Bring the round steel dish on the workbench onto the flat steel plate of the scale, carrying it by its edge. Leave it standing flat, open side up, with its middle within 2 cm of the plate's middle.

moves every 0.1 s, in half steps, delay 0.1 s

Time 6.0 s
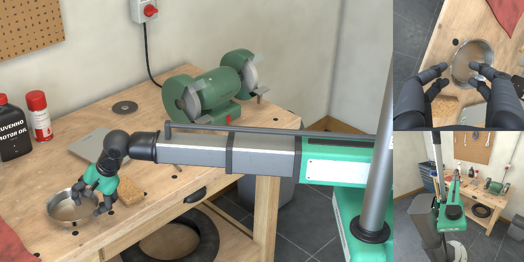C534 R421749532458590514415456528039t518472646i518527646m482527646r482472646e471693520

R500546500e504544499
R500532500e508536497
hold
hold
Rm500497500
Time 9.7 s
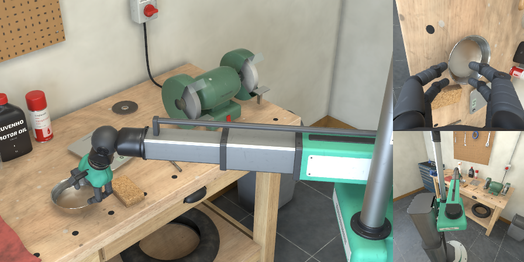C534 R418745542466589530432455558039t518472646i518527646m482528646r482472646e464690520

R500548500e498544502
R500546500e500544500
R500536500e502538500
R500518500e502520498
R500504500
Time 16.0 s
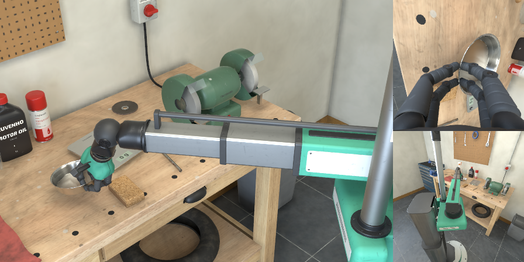C534 R419743550465589530433454558000t519495645i518508646m482506646r482494645e465688526

R512498597
R513498599
R513498599500498500500
R513498599
R513498599502498502500
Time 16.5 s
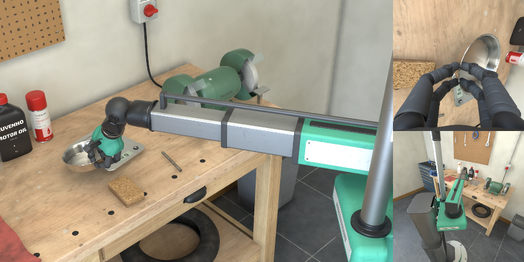C534 R422743577465589529431455557000t519495645i518508646m482506646r482494645e467688549

R512498597
R512498595
R511498585
R509498571502498500500
R506498550
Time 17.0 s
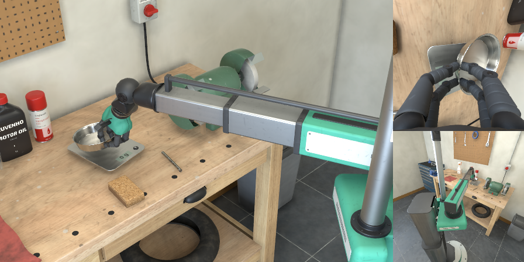C534 R425743603465589529431454556000t519495645i518508646m482506646r482494645e470688572

R504498532
R502498514
hold
hold
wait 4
R502498498
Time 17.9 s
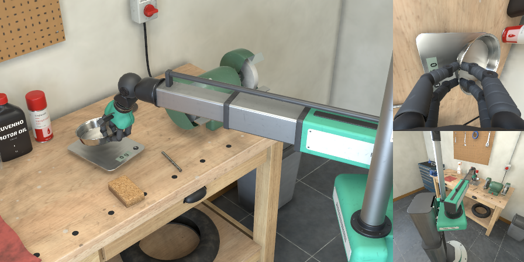C534 R426743609465589529430454556000t519495645i518508646m482506646r482494645e470688580

R502498498500500502500
hold
hold
R500502500i501461471m501464473r501535477
R500516500e500518500
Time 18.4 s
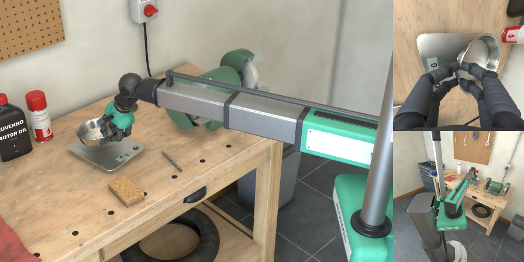C534 R426743608464589529431454556000t519495645i518508646m482506646r482494645e470688579

R500532500e500534500
R500542500e500542500
R500538500e502542500
R500526500e502528498
hold
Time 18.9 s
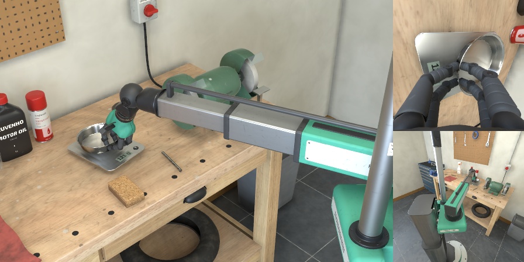C534 R426752608464589529431454556000t519495645i518508646m482506646r482494645e470697580

hold
hold
hold
Rt499522487i501465477m501468479r501530481
Rt500510496i500484493m500485493r500514494
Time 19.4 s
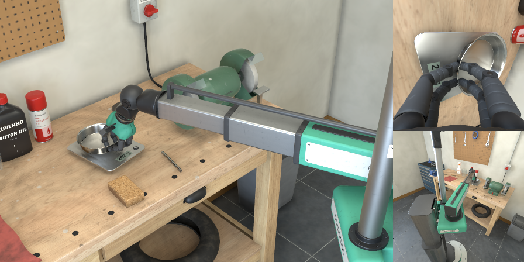C534 R426753608464589529431454556000t519495645i518508646m482506646r482494645e470698579

Rt500499500i500501500m500501500r500499500
Rt500498500i500502500m500502500r500499500
Rt500497499i500503499m500503499r500498499
Rt500497499i500503499m500503499r500497499
Rt500489500i500510500m500511500r500489500
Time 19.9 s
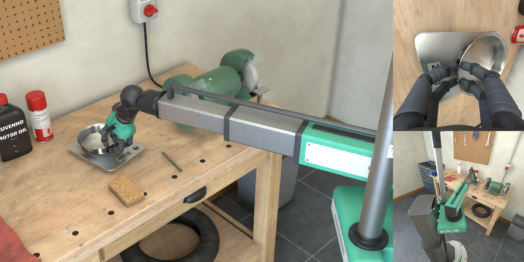C534 R426753608464589529431454556003t519491646i518511646m482509646r482491646e470698579

Rt500486501i500512501m500514501r500486501
Rr500489501
hold
Rm500502500
hold
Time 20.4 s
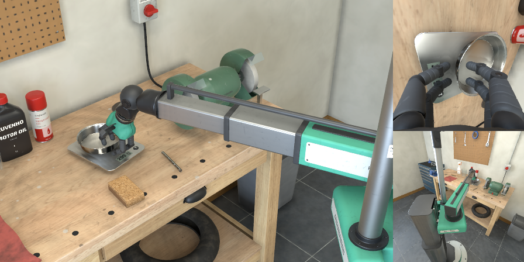C534 R426753608464589529431454555029t519477646i518523647m482523647r482477647e470698579

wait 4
R500502502
hold
R500500500
hold
hold
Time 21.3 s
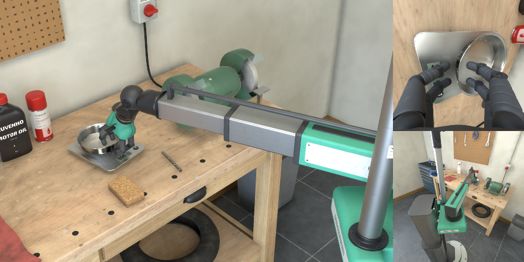C534 R426753608464589529431454555030t519477646i518523647m482523647r482477647e470698579

R500492500e498492502
R500478500e498478502
R500464500e500464500
R500452500e502458498
R500446500e506456497
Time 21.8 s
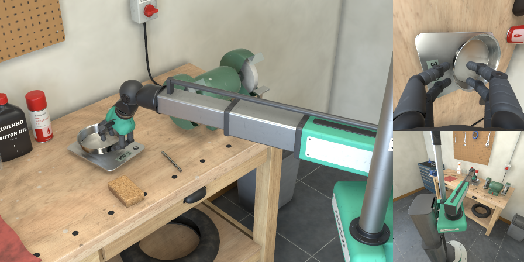C534 R426747608464589529431454555030t519477646i518523647m482523647r482477647e470694579

R502444500e504456498
R500446500498500496500e502456498
R500448500e500456500
R500450500e498456500
R500460500e495458505
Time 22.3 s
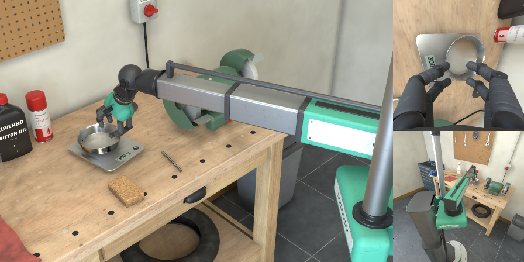C534 R426734608463588530431453555030t519477646i518523647m482523647r482477647e471681579

R500476500e495474505
hold
R500502500
hold
hold
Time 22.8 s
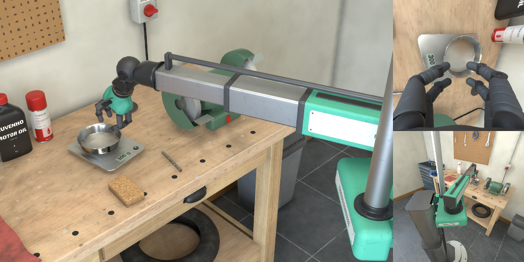C534 R426730608465589529431454556030t519477646i518523647m482523647r482477647e470675580

hold
hold
hold
hold
hold
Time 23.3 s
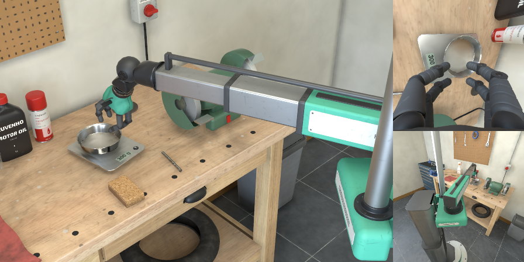C534 R426730608465589529431454556030t519477646i518523647m482523647r482477647e470675580

hold
hold
hold
hold
hold
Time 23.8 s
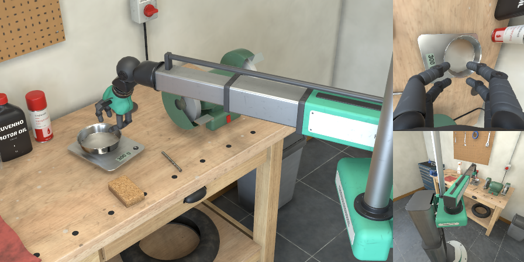C534 R426730608465589529431454556030t519477646i518523647m482523647r482477647e470675580

done
